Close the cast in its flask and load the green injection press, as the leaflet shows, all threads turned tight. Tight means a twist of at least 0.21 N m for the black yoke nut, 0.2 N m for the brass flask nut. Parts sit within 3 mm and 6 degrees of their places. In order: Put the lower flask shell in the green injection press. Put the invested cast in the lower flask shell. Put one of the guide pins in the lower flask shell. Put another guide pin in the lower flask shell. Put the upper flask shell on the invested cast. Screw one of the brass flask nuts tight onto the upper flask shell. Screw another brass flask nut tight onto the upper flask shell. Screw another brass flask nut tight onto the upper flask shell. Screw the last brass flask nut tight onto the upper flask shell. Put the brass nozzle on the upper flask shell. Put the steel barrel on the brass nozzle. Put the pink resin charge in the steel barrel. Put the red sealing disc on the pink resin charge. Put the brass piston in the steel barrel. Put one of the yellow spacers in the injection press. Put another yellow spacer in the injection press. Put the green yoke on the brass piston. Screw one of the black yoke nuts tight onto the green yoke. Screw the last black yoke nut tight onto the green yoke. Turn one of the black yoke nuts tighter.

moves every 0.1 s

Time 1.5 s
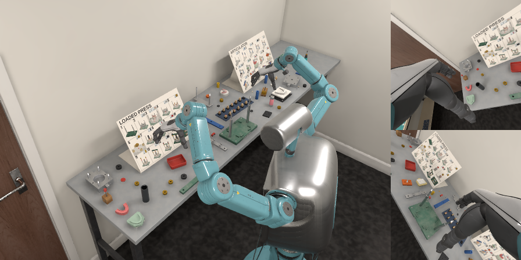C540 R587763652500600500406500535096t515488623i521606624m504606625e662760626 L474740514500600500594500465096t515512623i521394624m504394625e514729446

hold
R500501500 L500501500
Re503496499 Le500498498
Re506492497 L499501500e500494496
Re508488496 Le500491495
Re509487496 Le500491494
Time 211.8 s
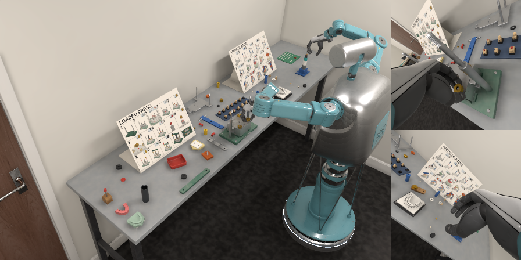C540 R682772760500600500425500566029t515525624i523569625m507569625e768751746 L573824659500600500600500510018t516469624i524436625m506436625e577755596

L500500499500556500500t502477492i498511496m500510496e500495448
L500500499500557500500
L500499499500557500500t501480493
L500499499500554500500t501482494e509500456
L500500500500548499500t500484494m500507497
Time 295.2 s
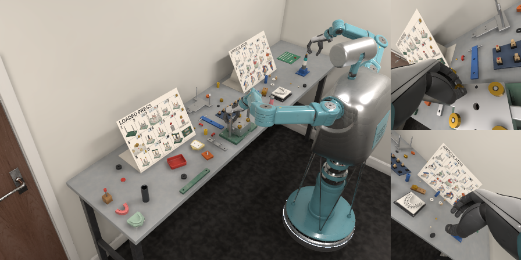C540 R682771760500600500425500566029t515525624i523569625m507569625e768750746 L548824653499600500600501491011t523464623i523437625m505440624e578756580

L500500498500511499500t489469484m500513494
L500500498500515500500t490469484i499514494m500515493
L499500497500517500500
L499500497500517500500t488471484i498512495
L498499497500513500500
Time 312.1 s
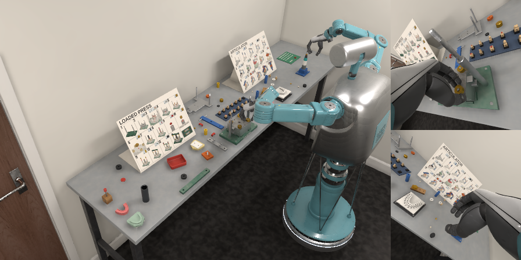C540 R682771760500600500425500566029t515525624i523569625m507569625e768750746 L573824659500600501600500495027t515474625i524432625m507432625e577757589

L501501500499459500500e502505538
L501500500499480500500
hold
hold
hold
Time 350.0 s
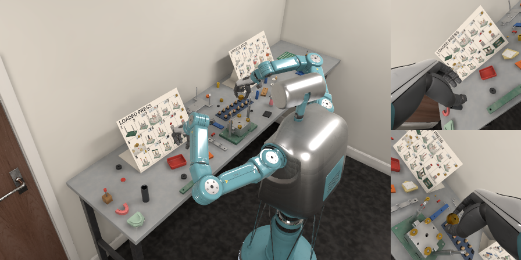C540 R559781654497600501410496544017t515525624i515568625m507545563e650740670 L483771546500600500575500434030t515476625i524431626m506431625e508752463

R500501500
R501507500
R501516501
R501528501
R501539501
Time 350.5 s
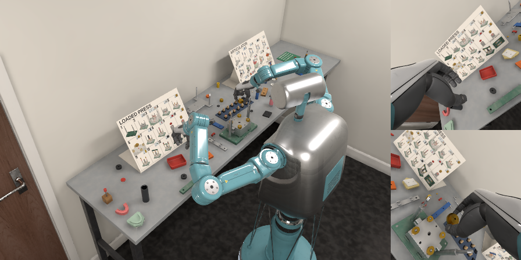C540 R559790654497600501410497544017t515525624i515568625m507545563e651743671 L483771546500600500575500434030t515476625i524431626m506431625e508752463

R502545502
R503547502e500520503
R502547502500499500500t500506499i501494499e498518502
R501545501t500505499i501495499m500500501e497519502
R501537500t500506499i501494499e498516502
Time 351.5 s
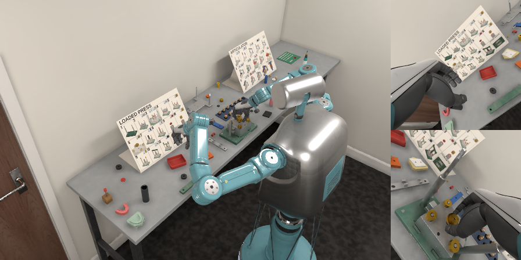C540 R560821655497600501410497543017t515524624i515569625m507544566e649758673 L483771546500600500575500434030t515476625i524431626m506431625e508752463

Rt500506499i501494499
Rt500507499i501493499m500500499
Rt501508499m500501498
R500500500t501509498i501491498m500500497
R501502500m500501498
R501504500t500510498i501490498m500500498
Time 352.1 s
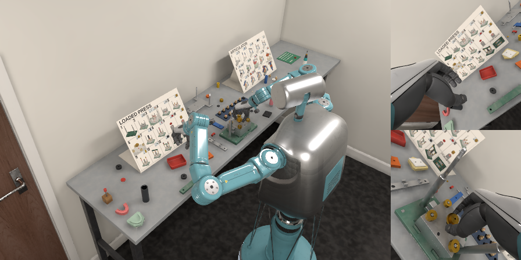C540 R560822655497600501410497543017t515525624i515569625m507545564e649758673 L483771546500600500575500434030t515476625i524431626m506431625e508752463

R501505500
R500505500
R500505500
R500504500
hold
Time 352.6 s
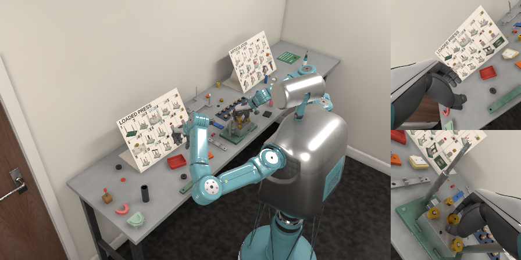C540 R560824655497600501410497543016t515525624i515568625m507545563e649759673 L483771546500600500575500434030t515476625i524431626m506431625e508752463

R500500500
hold
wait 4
R500500501t501506499i501494499
Rt500501500i500499500
Rt500499500i500501500
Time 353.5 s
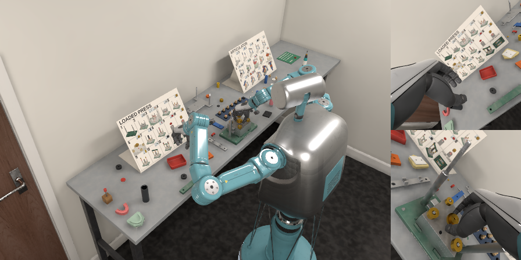C540 R560824655497600501410497543018t515524624i515570626m507545563e649759673 L483771546500600500575500434030t515476625i524431626m506431625e508752463

Rt500498500i500501500
Rt500498500i500502500
Rt500497500i500503500
Rt500495500i500504500m500499503
Rt500495500m500499507
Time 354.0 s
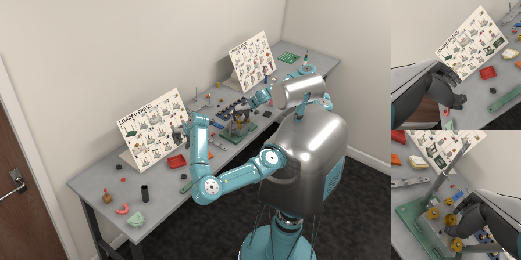C540 R560824655497600501410497543023t515521624i515573626m507544565e649759673 L483771546500600500575500434030t515476625i524431626m506431625e508752463

Rt500495500m500498507
Rm500500506
R500497500m500500505 L498502499t500503500i500496500m500496500
R500489500 L492506497t500508500i500491500m500491500
R502476501501501500500t500501500 L483512493m500492500
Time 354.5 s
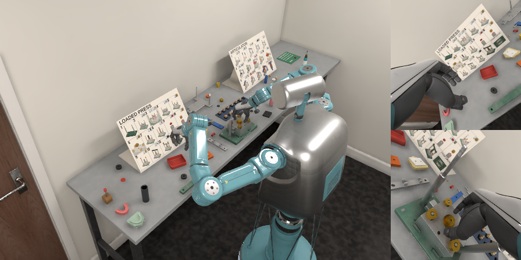C540 R560821655497600501410497543027t515517624i515574626m507543574e650759673 L481773545500600500575500434041t515481625i524425626m507425625e508753463

R505462503501503500500t500502500 L473518488
R511454506500505499500 L466523485
R518451510499506499500 L462525484
R523453513499506499500t500501500e526482495 L460525483500499500500
R528456515500506499500e529484492 L460525483
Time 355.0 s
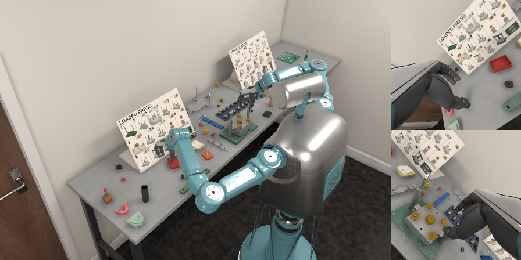C540 R569797660498600501414497551025t515519624i515574626m507543574e659750672 L462785537501600500575499434047t515484625i524422626m507422625e511757459

R531459517500506499500 L460526483
R533462519499506499500 L461528483
R534462520499506499500 L462529484
R536465521500507499500 L465532485500499501500
R536469521500506499500 L470533487
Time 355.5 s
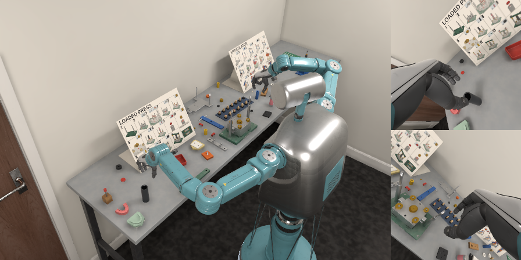C540 R587777670499600501421498561025t515519624i515574626m507543574e676748667 L443801528501600500576499435047t515484625i524422626m507422625e510759460

R534475520500505498500 L479533491
R530482517500505498500 L487529495
R521492511 L494521498
R512499507500502500500 L499513500
L500506500
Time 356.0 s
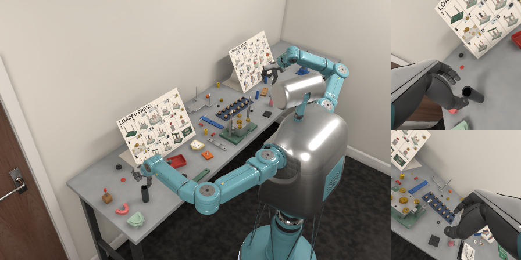C540 R598771677500600501424499566025t515519624i515574626m507543574e684751663 L438812527500600500576500435047t515484625i524422626m507422625e508761462

hold
L500500500
hold
hold
L500509501
L499520502
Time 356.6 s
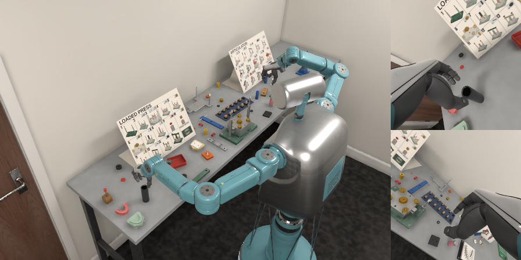C540 R598771677500600501425500566025t515519624i515574626m507543574e684752663 L438813527500600500576500435047t515484625i524422626m507422625e508762462

L498524502
L499522501
L500517500
L500511499
L500505500
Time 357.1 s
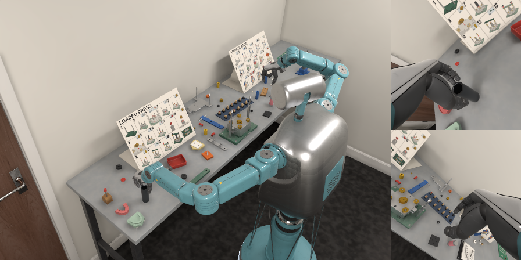C540 R598771677500600501425500566025t515519624i515574626m507543574e684752663 L437823527500600500576500435047t515484625i524422626m507422625e507763463

L500502500
hold
Lt500496500i500503500m500502500
Lt500493500i500506500m500505500
Li500506500m500505500
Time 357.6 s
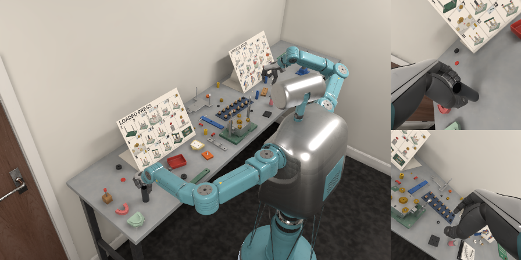C540 R598771677500600501425500566025t515519624i515574626m507543574e684752663 L437824527500600500576500435039t515479625i524426626m507425625e507763463

Lt500494500i500507500m500505500
Lt500495500i500507500m500505500
Lt500495500i500507500m500505500
Lt500499499i500502499m500505500
Lm500502500
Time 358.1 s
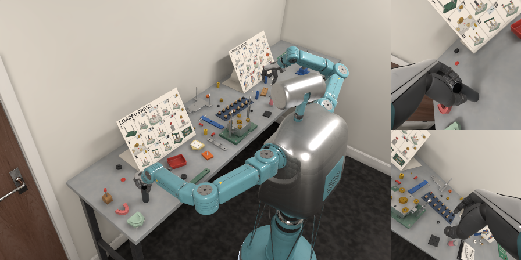C540 R598771677500600501425500566025t515519624i515574626m507543574e684752663 L437824527500600500576500435029t515476625i524432626m507431626e507763463

Lt501491498i499506499m500502499
Lt501484496i499509498m500504498
Lt501484496m500505498
hold
Lt502485497i498508498m499506498
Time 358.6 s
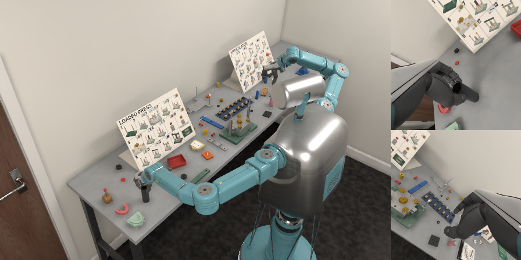C540 R598771677500600501425500566025t515519624i515574626m507543574e684752663 L437824527500600500576500435027t514474624i525433626m507432625e507763463

hold
hold
hold
L500492501
L501483502
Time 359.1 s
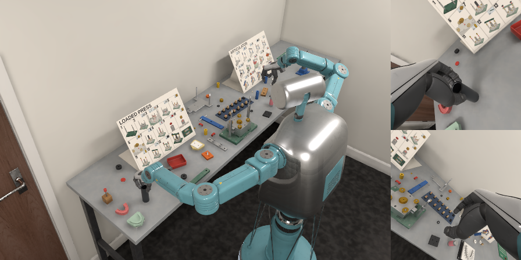C540 R598771677500600501425500566025t515519624i515574626m507543574e684752663 L437822527500600500576500435026t515474625i524433626m506432625e507763463

L505470506t502484496i499510498
L511460511t503482495m500507497
L515454517t503481494i498512497m500508497
L519455521e497490502
L521457524e497489504
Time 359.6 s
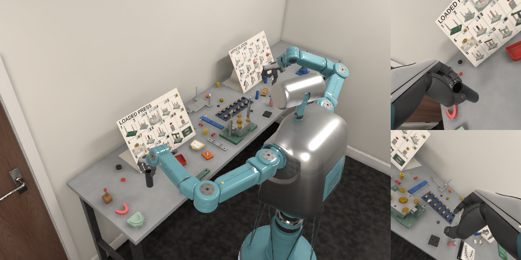C540 R598771677500600501425500566025t515519624i515574626m507543574e684752663 L444801535500600500576500435026t515473624i524433626m506432625e508760462

L522458525
L523460526
L524460527
L524460527
L524460527501501500500
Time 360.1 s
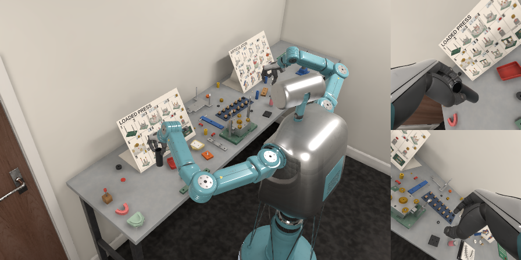C540 R598771677500600501425500566025t515519624i515574626m507543574e684752663 L457780549500600500576500435026t515473624i524433626m506432625e504754469

L523460527
L522462526e493479522
L519467522
L514474515
L508486508
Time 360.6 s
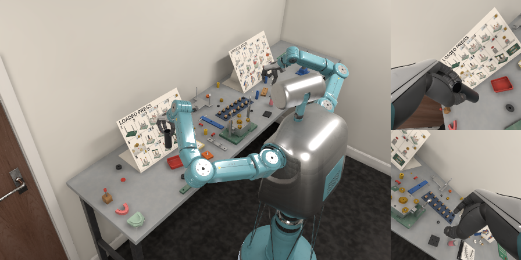C540 R598771677500600501425500566025t515519624i515574626m507543574e684752663 L466764560500600500575501434026t515473624i524433626m506432625e501746478

R500500500
hold
hold
hold
hold
B500496500
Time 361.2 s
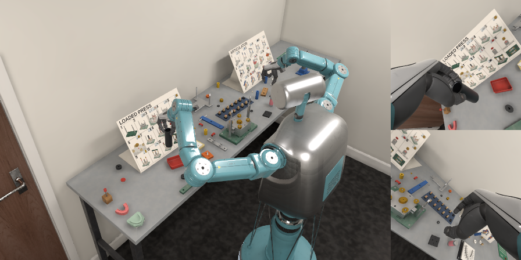C540 R598771677500600501425500566025t515519624i515574626m507543574e684752663 L466764560500600501575500434026t515473624i524433626m506432625e500745479

B499489500
B499480500
B498472500
B498464499
B497458499
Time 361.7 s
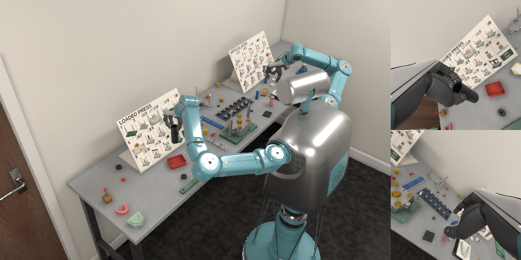C540 R607771685500600501425500566025t515519624i515574626m507543574e693752672 L475764569500600501575500434026t515473624i524433626m506432625e509745488

B497452499
B497446500
B497441500
B496437499
B496434499
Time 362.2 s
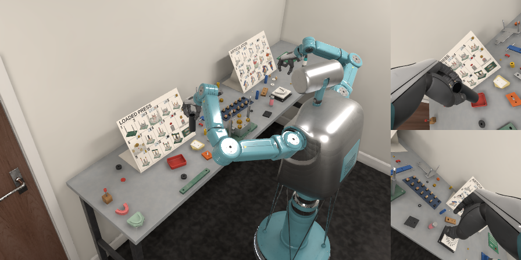C540 R628771707500600501425500566025t515519624i515574626m507543574e715752694 L496764591500600501575500434026t515473624i524433626m506432625e530745510

B496432499
B495431499
B495430499
B496431499
B496432499
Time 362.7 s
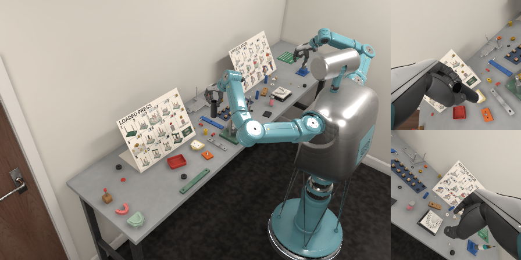C540 R656771735500600501425499566025t515519624i515574626m507543574e742752720 L523763619500600501575501434026t515473624i524433626m506432625e557745538

B496435500
B496438500
B497443499
Lt502482495i498513496m501507498 B497448499
B497454499
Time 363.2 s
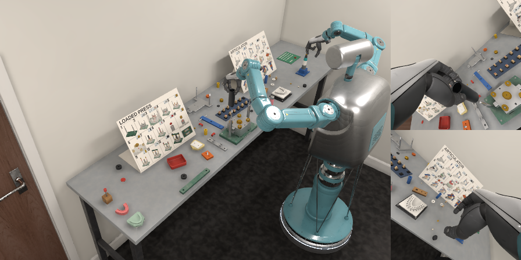C540 R680772759500600501425500566025t515519624i515574626m507543574e766752744 L547764643500600500575500434026t515473624i524433626m506432625e580745561

B497460500
B498467500
B499474500
B499482500
B499490500
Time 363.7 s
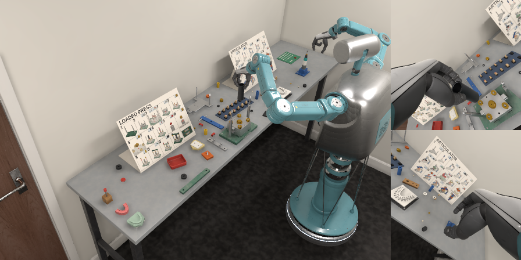C540 R692772771500600501425500566025t515519624i515574626m507543574e778752756 L559764655500600500575500434026t514473624i525433626m507432625e592745573

hold
hold
hold
hold
hold
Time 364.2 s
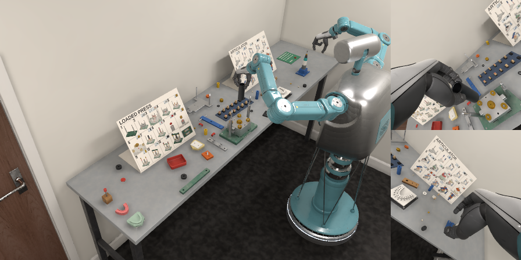C540 R692771771500600501425500566025t515519624i515574626m507543574e778752756 L559764655500600501575500434026t514473624i525433626m507432625e593745574

hold
hold
L500509500
L501520500t504481495
L501535500
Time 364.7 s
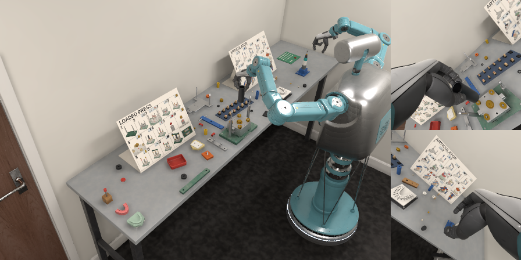C540 R693771771500600501425500566025t515519624i515574626m507543574e778752756 L559769655500600501575501434026t515473624i525433626m507432625e593747573

L502546500
L502554500
L502554500
L502546500
L501536500500499500500
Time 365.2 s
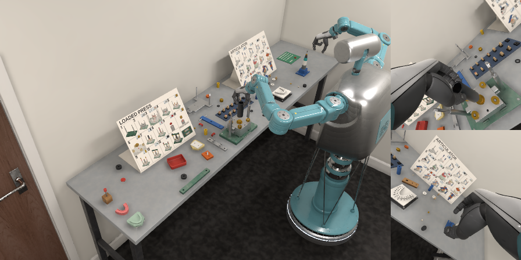C540 R693771771500600501425500566025t515519624i515574626m507543574e778752756 L560795655500600501575500434026t515474624i525433626m507432625e594756568

L501524500e501503497
L500514500
L500505500
hold
hold
hold
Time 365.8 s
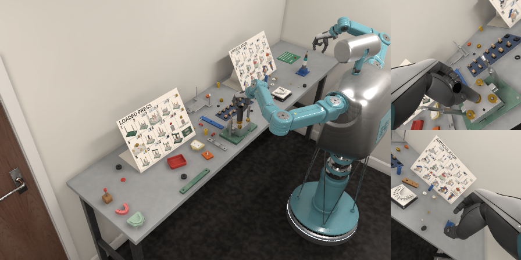C540 R693771771500600501425500566025t515519624i515574626m507543574e778751756 L560801656500600500575500434026t515474624i525433626m507432625e594757567

hold
hold
L500499499
hold
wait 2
L500500500
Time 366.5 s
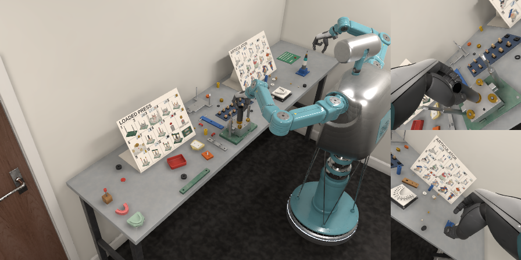C540 R693771771500600501425500566025t515519624i515574626m507543574e778751756 L560801655500600500575500434026t515474624i525433626m507432625e594757567

L500501499501500500500
L500502499502500500500
L501503499
L501504500
L500504500
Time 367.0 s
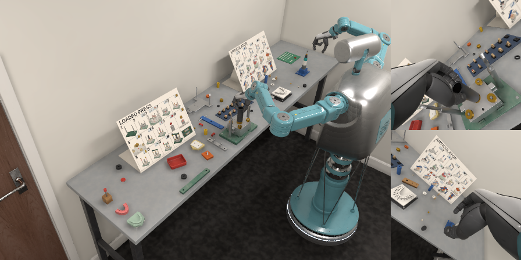C540 R693771771500600501425500566025t515519624i515574626m507543574e778751756 L561803655500600502575502434026t515474624i525433626m507432625e595758566

L499503500
L500503500
L500502500
L500501500
hold
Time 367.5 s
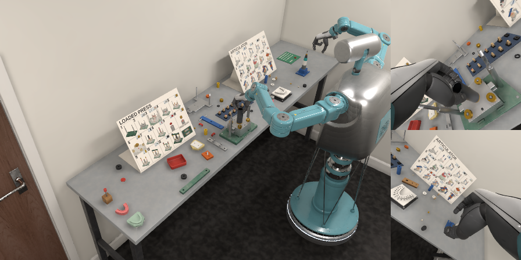C540 R693771771500600501425500566025t515519624i515574626m507543574e778751756 L560805655500600502575502434026t515474624i525433626m507432625e595758566

hold
L501500500t502486496i498510497m500505498
Lt501495499i499503499m500502499
Lt500501500i500499500m500499500
Lt500501500i500499500m500499500
Lt500502500i500498500m500498500
Lt500502500i500498500m500498500
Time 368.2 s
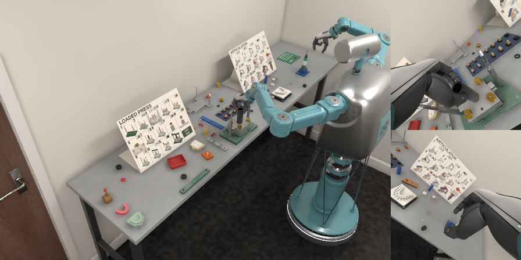C540 R693771771500600501425500566025t515519624i515574626m507543574e778751756 L560805655500600502575502434031t515476625i525431626m507430625e595758566

Lt500505500i500493500m500494500
Lt500506500i499493500m500493500
Lm500496500
Li499499499
hold
hold
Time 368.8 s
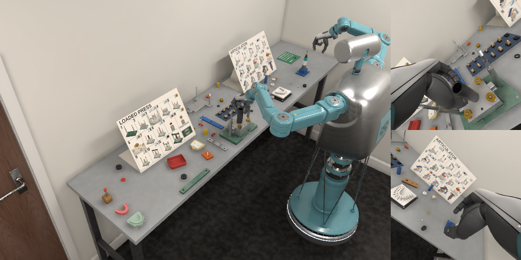C540 R693771771500600501425500566025t515519624i515574626m507543574e778751756 L561805655500600502575502434043t515482625i524425625m507424625e595758566

L500498500
L500491500
L501483501t500498500i500502500m500502500
L507475508t500495499i500501500
L516472518t500498500
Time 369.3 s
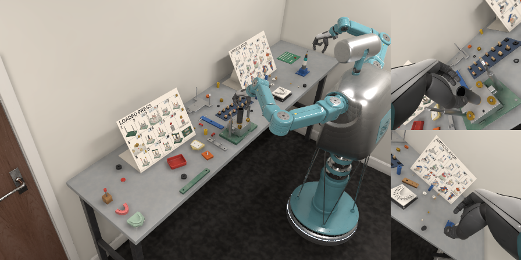C540 R693771771500600501425499566025t515519624i515574626m507543574e778751756 L562797657500600502575502434039t515479624i524426625m507426625e594757567

L526479529i500501500
L533489535e489487531
L536498538
L536501539499500500500
L536504539
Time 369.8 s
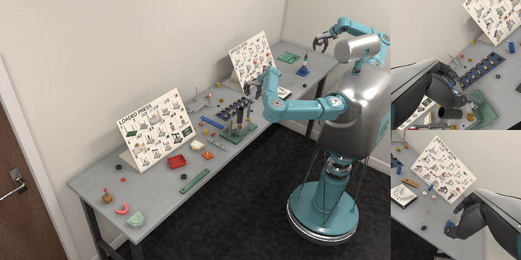C540 R693771771500600501425500566025t515519624i515574626m507543574e778752756 L580793676500600501575501434039t515480625i524427625m507426625e589751584

L535506539
L535508538e497496546
L535509538e500495547
L535510537500501500500e504497550
L535511537e506500548
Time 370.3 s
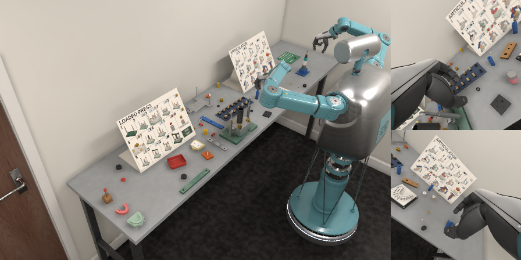C540 R693771771500600501425500566025t515519624i515574626m507543574e778752756 L598797696500600501575501434039t515480625i524427625m507426625e587749609

L535513537e510503550
L535515537500500500500e513503549
L534519536
L532521534500500500500
L526524528
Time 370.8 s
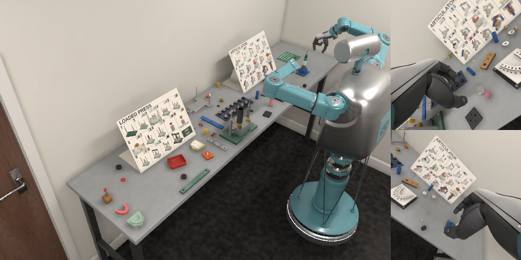C540 R693771771500600501425500566025t515519624i515574626m507543574e778751756 L616807715500600500575500434039t515480625i524427625m507426625e594752634

L519525521500500500500
L510521511
L503515503
L500508500
hold
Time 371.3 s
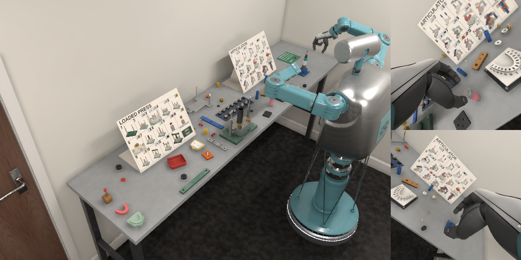C540 R693771771500600501425500566025t515519624i515574626m507543574e778752756 L619815719500600500575500434039t515480625i524427625m507426625e598758641

hold
L499511500e500503500
L497522500e500509501
L498524500e500512501
L499520500e500511500
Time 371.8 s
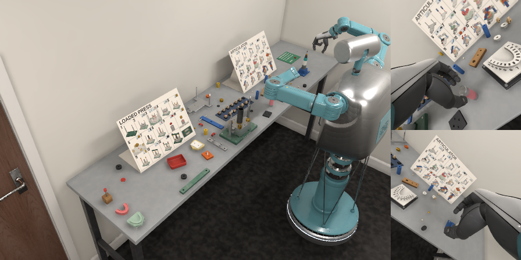C540 R693771771500600501425500566025t515519624i515574626m507543574e778752756 L618823719500600500575500434039t515480625i524427625m507426625e598761642

L500514500
L500510500
hold
hold
hold
Lt500495500i500504500m500505500
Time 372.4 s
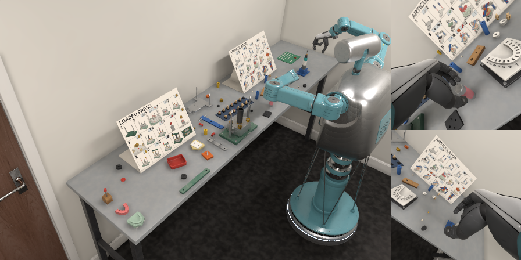C540 R693771771500600501425500566025t515519624i515574626m507543574e778752756 L619826719500600500575500434038t515480625i524427625m507426625e598764642

hold
Lt500495500i500504500m500505500
Lt500495500i500504500m500505500
Lt500495500i500504500m500504500
Lt500495500i500504500m500505500
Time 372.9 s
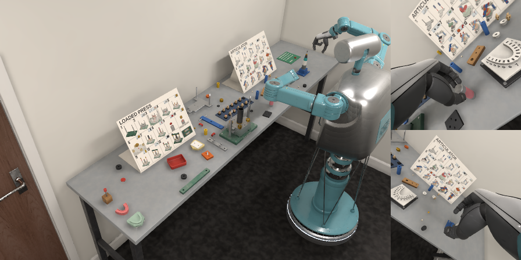C540 R693771771500600501425500566025t515519624i515574626m507543574e778752756 L618826719500600500575500434023t515472625i524434625m507434625e598764642

Lt500495500i500504500m500505500
Lt500501500i500504500m500502500
Lt500499499i500499500
Lt500494498i499500500m500502499
Lt501489497i499502499m500503498
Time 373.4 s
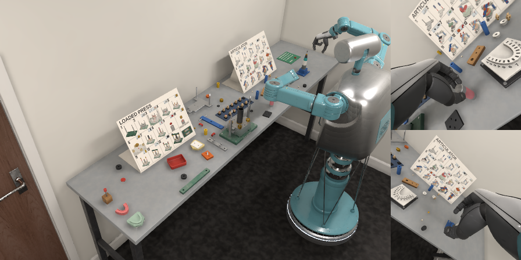C540 R693771771500600501425500566025t515519624i515574626m507543574e778752756 L618826719500600500575500434020t515470624i524435625m507436625e598764642

Lt501488497i499505499m499505498
hold
hold
L500492499t500493499
L499481499t500494499i500504499m500503499
